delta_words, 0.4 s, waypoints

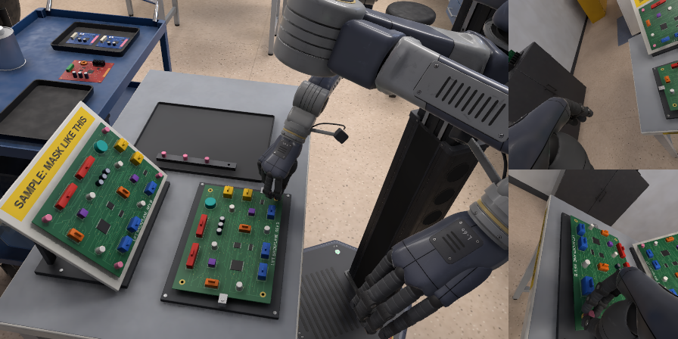R 85 704 634, -4 100 -5, -60 -6 -80, 2, tips 16 38 124, 24 53 125, 5 57 125, -10 43 56, -22 41 51. L 200 443 238, 0 100 0, 94 0 33, 96, tips 15 12 123, 21 -106 124, 4 -106 125, -13 -107 122, -28 -104 102. Base. Camera 751, 3 70 71, 100 -4 0

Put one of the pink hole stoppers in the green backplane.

R down 8 away 1 tipaway 1 ccw 7 close 2t500517494i499495498m500490495r500500500l501500500 L right 0
